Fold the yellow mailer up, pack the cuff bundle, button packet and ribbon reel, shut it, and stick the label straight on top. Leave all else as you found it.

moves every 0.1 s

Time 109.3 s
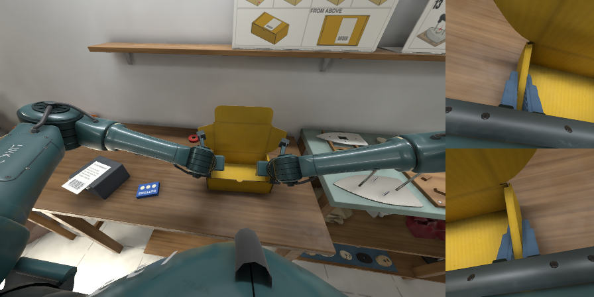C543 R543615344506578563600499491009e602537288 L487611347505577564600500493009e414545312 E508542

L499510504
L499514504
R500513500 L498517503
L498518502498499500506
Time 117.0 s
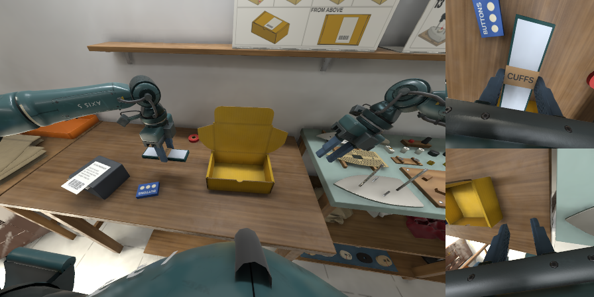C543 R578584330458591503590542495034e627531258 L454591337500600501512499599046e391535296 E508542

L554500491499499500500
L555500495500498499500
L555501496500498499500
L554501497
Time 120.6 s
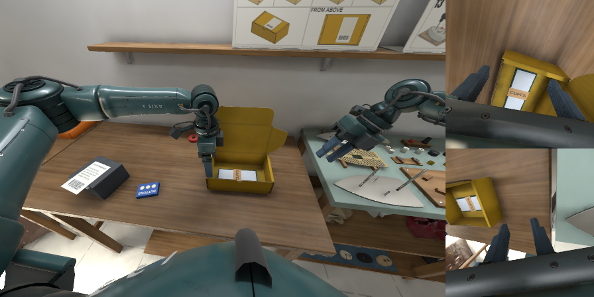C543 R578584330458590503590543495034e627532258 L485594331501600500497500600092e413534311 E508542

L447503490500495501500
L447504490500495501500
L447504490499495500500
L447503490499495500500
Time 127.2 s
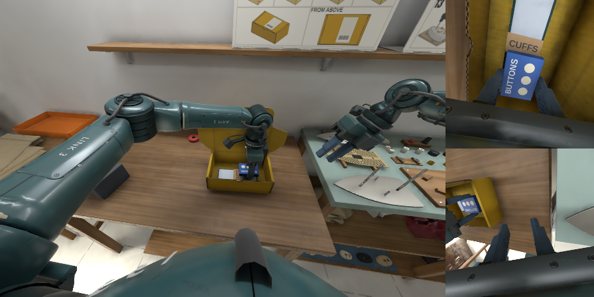C543 R578584330458591503590542495034e627531258 L523611337500600500506500600049e452544317 E508542

L500513500
L500506500
hold
L499499500
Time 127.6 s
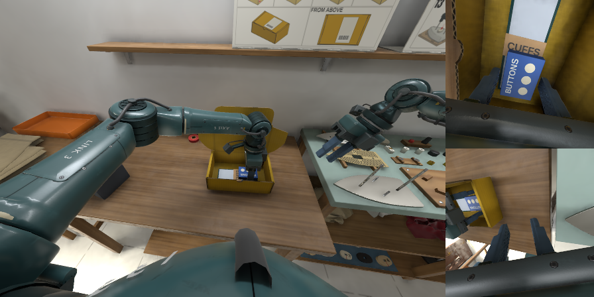C543 R578584330458591503590543495034e627531258 L523614337500600500506500600062e453545317 E508542

L499488500
L500475501
L500464501
L499458500500500500534
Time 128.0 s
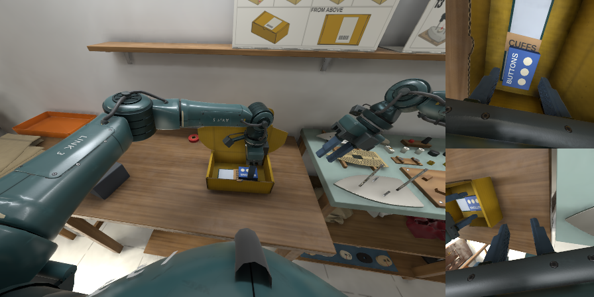C543 R578584330458591503590543495034e627531258 L523605338500600501506499600062e452541317 E508542

L492457499500503500500
L483462498500507501500
L467476497501512501500
L453490496501517501500
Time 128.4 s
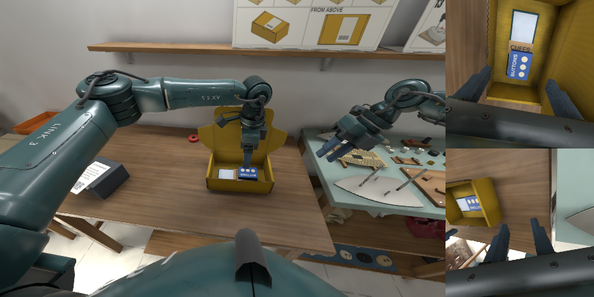C543 R578584330457590503590543495034e627531258 L515590337499600502516499599091e443533317 E508542

L445498496502520502500e448494495
L445500496502521502500e447495491
L445500498502521502500e449498488
L445500500501521502500e449499484
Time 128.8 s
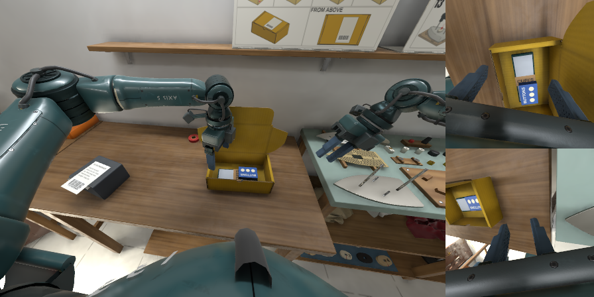C543 R578584330457590503590543495034e627532258 L492589335498600505544496590096e421531313 E508542

L445501502502521502500
L445501503502521502500
L445500505502521503500
L447501509502522503500
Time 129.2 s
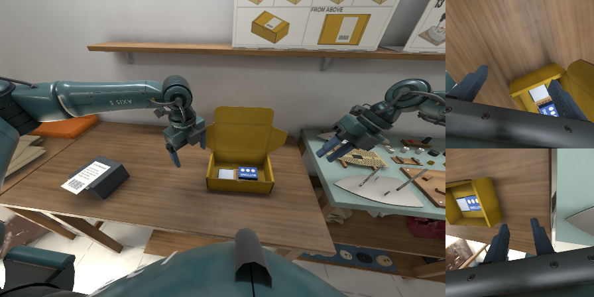C543 R578584330458590503590543495034e627531258 L469589336498600509570495571096e401532304 E508542

L456503521502524502500
L467505535502526502500
L484507546502525503500
L498508552502522503500
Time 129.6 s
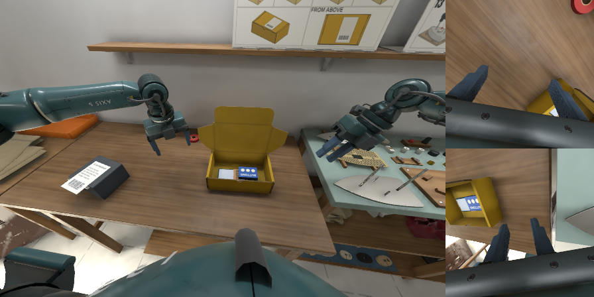C543 R578584330458591503590542495034e627531258 L455591349499599512591496542096e394535299 E508542

L507507555502521502500
L508508555503521502500e532501521
Re500497499 L509508555503521501500
L509507554503520501500
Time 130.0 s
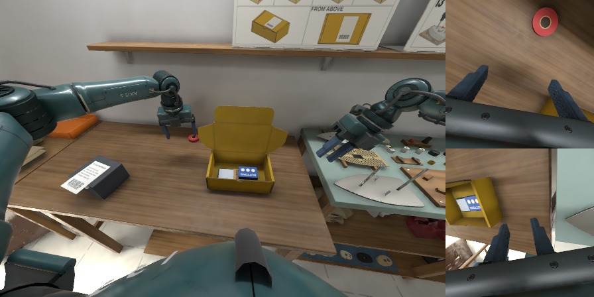C543 R578584330458591503590542495034e627531258 L457594372500599514599498513096e407536308 E508542

L509507552503519501500
L509507550503518502500
L507505534502513501500
L504502513
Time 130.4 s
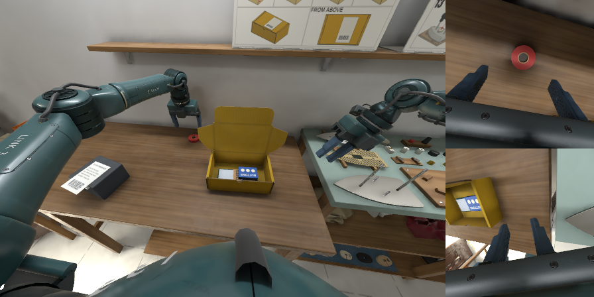C543 R578584330458591503590542495034e627531258 L459597391502599516599500488096e425540315 E508542

hold
hold
L501500501
hold
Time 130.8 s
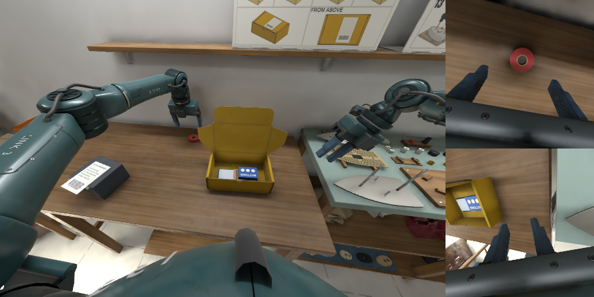C543 R578584330458591503590543495034e627531258 L460597392503599517599499487096e425540315 E508542

L502508501
L504528503
L505543505
L504544505
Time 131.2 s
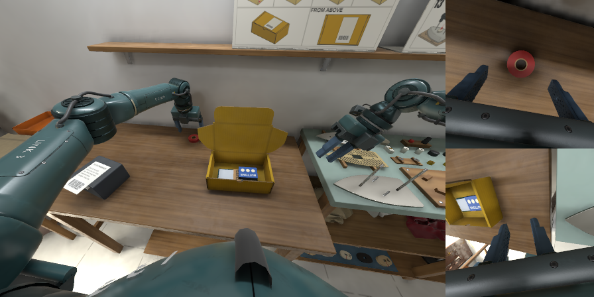C543 R578584330458591503590542495034e627531258 L461607393503599517599499487096e429545316 E508542

L502534505
L501523504
L500513502
L500505501
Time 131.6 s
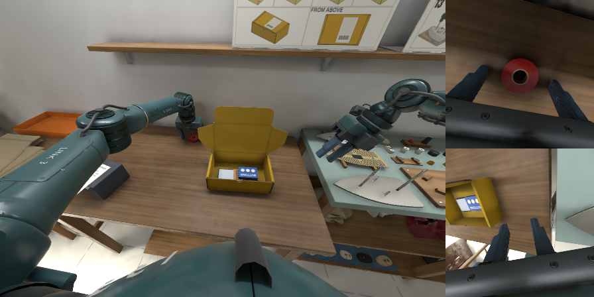C543 R578584330458591503590542495034e627531258 L462618394503599517599499487096e434551316 E508542

hold
hold
L500500500500500500460
L500500500500500500460
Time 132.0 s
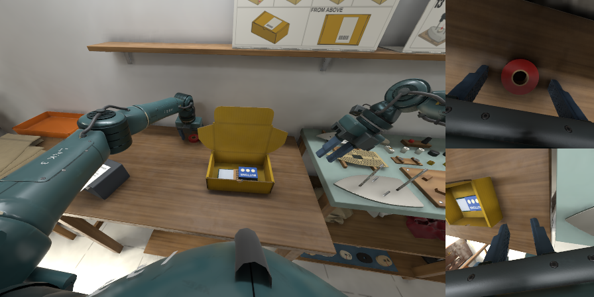C543 R578584330458591503590543495034e627531258 L462618395503599517599499487091e434551316 E508542

L500500500500500500460
L500500500500500500464
hold
hold
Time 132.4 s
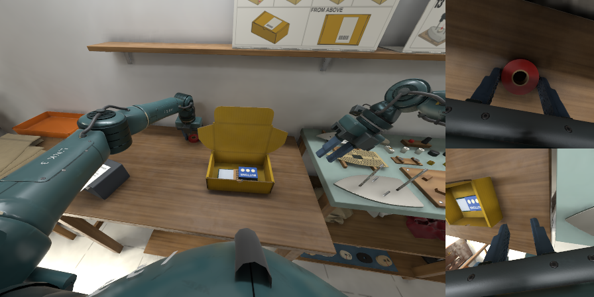C543 R578584330458591503590543495034e627531258 L462618395503599517599499487055e434551316 E508542

hold
hold
L500493499
L499477496
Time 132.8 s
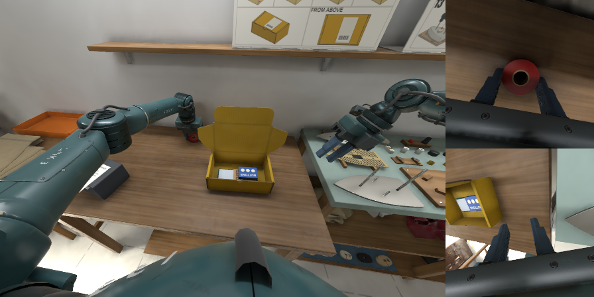C543 R578584330458591503590543495034e627531258 L462617394503599517599499487053e433551316 E508542

L499461494500500500490
L499455493
L497456491
L491459487
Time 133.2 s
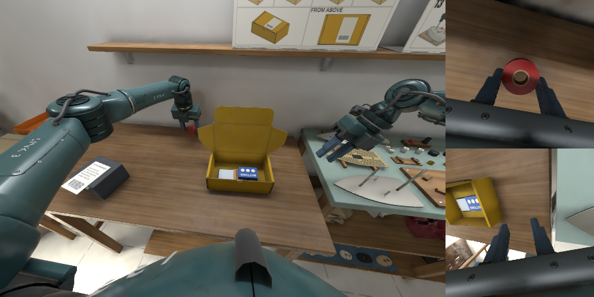C543 R578584330458590503590543495034e627531258 L461600391503598517599500487053e425541315 E508542

L484466480
L478480469500499500500
L478493459
L487499451499499500500
